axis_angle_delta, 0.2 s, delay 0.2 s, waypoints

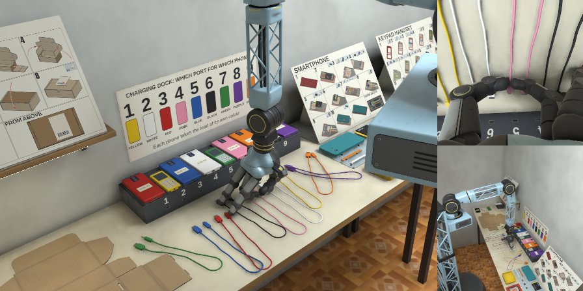R 601 -177 4, 12 0 -99, 39 92 5, 1, tips 0 -14 158, 30 123 158, 0 10 160, -30 120 162. Base. Camera 17 808 822, 52 -71 -48, -83 -55 -8

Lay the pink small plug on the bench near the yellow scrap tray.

position: 0.0 0.1 0.1; rotation: 0.99 0.13 0.02 0.1; gripper: 0.0; thumb: 0.0 1.4 -0.8; index: 0.0 -0.8 0.6; middle: 0.0 -2.1 -1.4; ring: 0.0 -0.8 0.6
base: 0.1 0.0 0.0
